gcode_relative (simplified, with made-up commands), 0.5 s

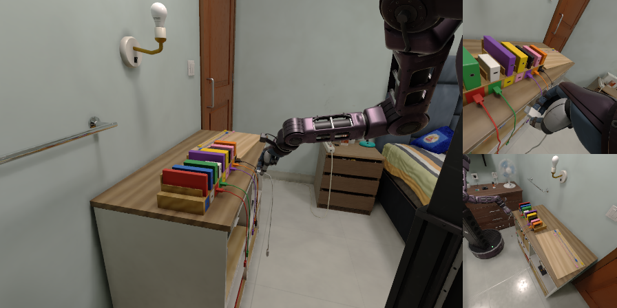R 72 -536 880, 28 -13 -95, -42 -91 0, 11, tips 13 29 104, 20 51 105, 5 52 105, -8 36 47, -18 35 43. Base. Camera 522 79 1214, -44 -83 -34, -89 46 3

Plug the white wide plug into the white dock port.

G91 G1 X71.1 Y-0.8 Z-35.7 A3.6 B6.9 C-10.2 S0.0
